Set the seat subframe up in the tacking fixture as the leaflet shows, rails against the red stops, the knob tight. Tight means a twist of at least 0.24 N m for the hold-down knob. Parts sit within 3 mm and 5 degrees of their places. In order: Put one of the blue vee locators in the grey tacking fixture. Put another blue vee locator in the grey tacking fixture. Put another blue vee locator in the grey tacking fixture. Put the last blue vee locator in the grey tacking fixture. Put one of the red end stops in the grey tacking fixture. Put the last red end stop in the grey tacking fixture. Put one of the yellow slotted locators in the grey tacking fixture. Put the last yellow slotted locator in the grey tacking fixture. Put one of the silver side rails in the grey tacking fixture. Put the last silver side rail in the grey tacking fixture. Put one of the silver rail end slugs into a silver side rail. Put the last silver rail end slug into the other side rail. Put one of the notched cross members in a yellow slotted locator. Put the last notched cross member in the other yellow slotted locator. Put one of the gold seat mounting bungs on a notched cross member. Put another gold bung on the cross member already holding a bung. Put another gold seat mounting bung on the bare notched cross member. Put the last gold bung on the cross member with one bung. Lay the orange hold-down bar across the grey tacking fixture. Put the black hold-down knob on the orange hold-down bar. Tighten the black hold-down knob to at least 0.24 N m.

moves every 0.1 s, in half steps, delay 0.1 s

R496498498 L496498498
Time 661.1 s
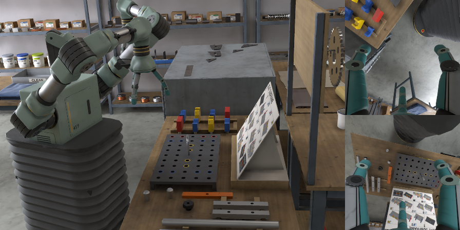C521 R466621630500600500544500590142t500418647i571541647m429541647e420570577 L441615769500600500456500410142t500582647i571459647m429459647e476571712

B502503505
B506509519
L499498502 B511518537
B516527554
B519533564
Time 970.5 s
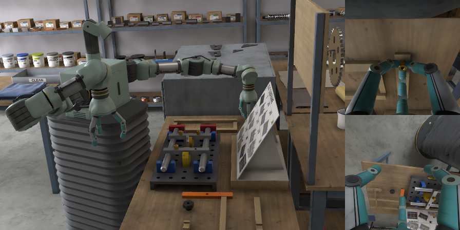C521 R429650605500600500551500586103t500440647i552530646m449529647e367616582 L587709782500600500593500536012t500514646i512493646m487493646e519640798

L484454479
L471444455i490507494
L453444422
L439446400
L430450387
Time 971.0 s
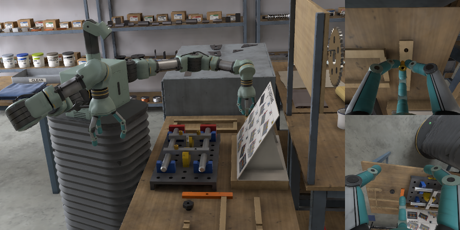C521 R429650605500600500551500586103t500440647i552530646m449529647e367616582 L583701775500600500593500536012t500514646i512493646m487493646e518635802

L427450383
L428452381
L426454381
L426456381
L424458380
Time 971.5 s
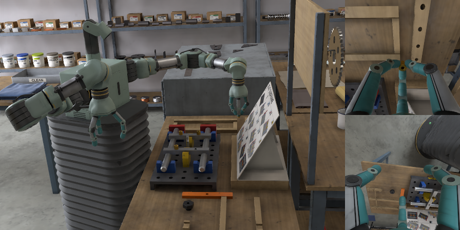C521 R429650605500600500551500586103t500440647i552530646m449529647e367616582 L570692753500600500593500536012t500514646i512493646m487493646e518631801

L426462381
L425464378
L425466378
L425470378
L425472378
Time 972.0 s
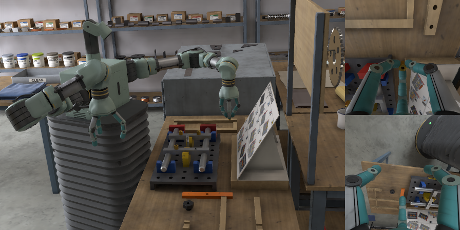C521 R429650605500600500551500586103t500440647i552530646m449529647e367616582 L555685729500600500593500536012t500514646i512493646m487493646e521628791

L425476378500500500500
L425478378
L425480378
L424482377
L424486377t500491496i491508495m509505496
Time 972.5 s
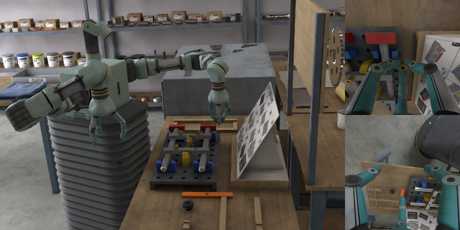C521 R429650605500600500551500586103t500440647i552530646m449529647e367616582 L539680701500600500593499536012t500514646i512493646m487493646e525626772

L424490377
L425492378
L425494378
L425496378e472508373
L426498381e465508374
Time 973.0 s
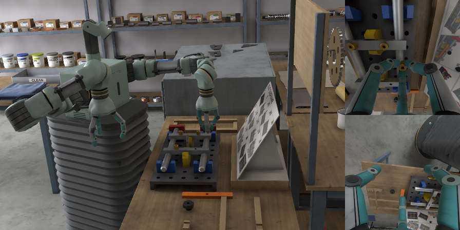C521 R429650605500600500551500586103t500440647i552530646m449529647e367616582 L524679676500600500593500536012t500514646i512494647m488493646e523626749

L428500386e459510381
L438502402
L449504420i489507494
L467510449
L482514473
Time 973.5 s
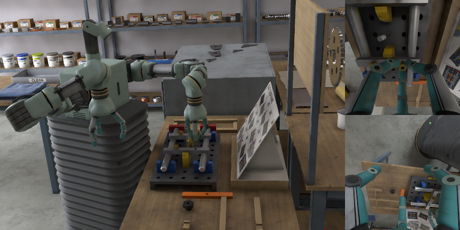C521 R429650605500600500551500586103t500440647i552530646m449529647e367616582 L511680655500600501593500536012t500514646i512493647m488493646e516627726

L493512492
hold
hold
hold
hold
L499498502
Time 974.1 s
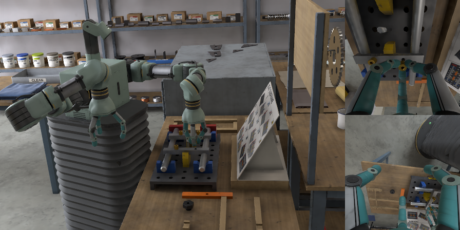C521 R429650605500600500551500586103t500440647i552530646m449529647e367616582 L510682652500600500593500536012t500514646i512493647m488493646e514628723

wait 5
L498498504
L499498506
hold
hold
Lm508506495
hold
hold
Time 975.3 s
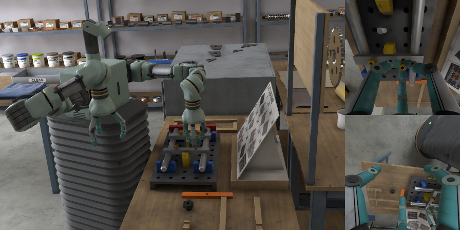C521 R429650605500600500551500586103t500440647i552530646m449529647e367616582 L510682652500600500593500536012t500514646i512493647m487493646e514629723

L501500503
L501504503
L501508503
L501510503
L501510503
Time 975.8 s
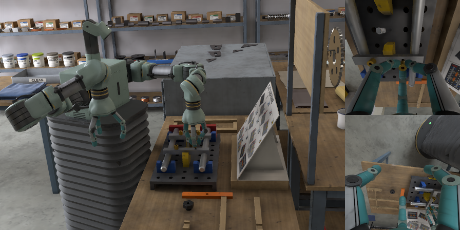C521 R429650605500600500551500586103t500440647i552530646m449529647e367616582 L510683652500600500593500536012t500514646i512493647m487493646e514629723

L501510503
L501510503
L499510502
L499508502
L498508504
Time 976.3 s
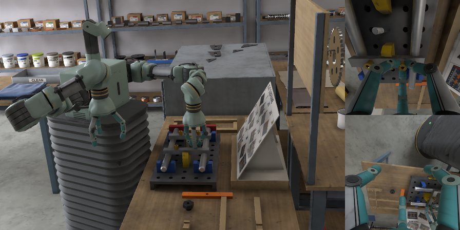C521 R429650605500600500551500586103t500440647i552530646m449529647e367616582 L511685652500600500593500536012t500514646i512493647m487493646e514631723

L498506504
hold
hold
hold
hold
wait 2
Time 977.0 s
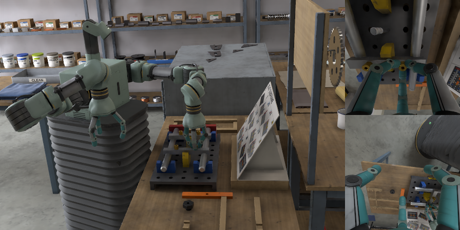C521 R429650605500600500551500586103t500440647i552530646m449529647e367616582 L510687652500600500593500536012t500514646i512493647m487493646e514632723

hold
Rt500499500i501501500m499501500
Rt500494501i505503501m494503501
Rt500487501i512507501m488507501
Rt500483500i516509500m484509500
Rt500484499i513508499m487508499
Rt500491499m492505499
Ri503502500
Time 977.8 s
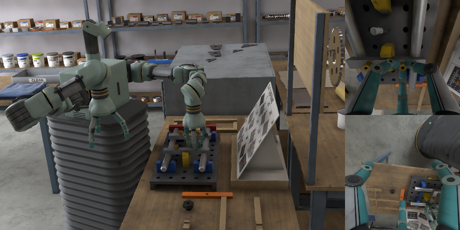C521 R429650605500600500551500586141t500422647i568539647m432539647e367616582 L510687652500600500593500536012t500514646i512493647m487493646e514632723

Rt500499500 Li491508494m508505496
hold
R503494504t500511500i493496500m507496500 Lt500495498i495505497m505503498
R509490504500498500500t500513500i489494500m511494500 Lt500499500i499500500m501500500
R525494503500496500500t500511500i491494500m510494500 L499496502t500501500i501499500m499499500
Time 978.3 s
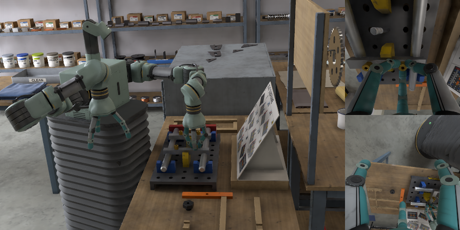C521 R429650605500600500551500586142t500421647i569540647m431540647e367616582 L510687652500600500593500536012t500514646i512493646m487493646e514632723

R547512503500494500500t500507499i491495499m509495499 Lt500503500i502499500m498499500
R571536501500490500500t500506500i491495500m510494500 Lt500504500i503498500m497499500
R589554500500488500500t500505500i490495500m510494500 L501496503t500507500i507496500m494497500
R599564501498486499500t500506500i490494500m511494500 L499490506t500508500i508495500m493496500
R603568503498486499500t500507500i490494500m510494500 L498476513
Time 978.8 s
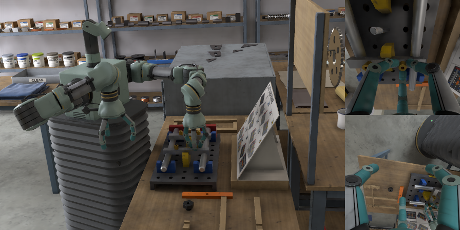C521 R437653605500600500548500588111t500435647i555532647m446531647e376616581 L510687652500600500593500536020t500519647i515491647m484492647e514632723

R605570503498488499500t500508500i490494500m510494500 L500464533
R605570503501488498500t500508500i490494498m510494497 L500456569
R605570503501486498500t500508500i490494494m510494493 L502454603m499499500
R606568502499486497500t500508500i490494490m508496493 L503452628
R606568502499486497500t500509499i495497494m505497494 L502450640
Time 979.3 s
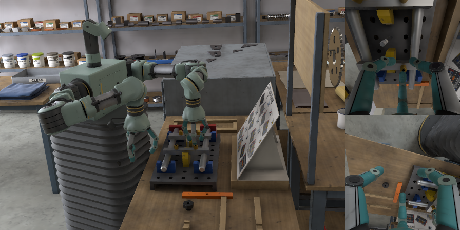C521 R460668604499600501539500592075t500448647i537521644m464521643e395621581 L511681660501600500593500536035t500526647i522487647m478488647e518628731

R606570502498486499500t500511494i497498496m503498496 L503450643
R604570501498486499500t500512490 L502450645
R605570499498486499500t500507499i493496496m507496496 L502450645e514482629
R606570502499486497500t500499501i500500499m500500499 L502450645
R606570502499486497500t500501497 L502450645
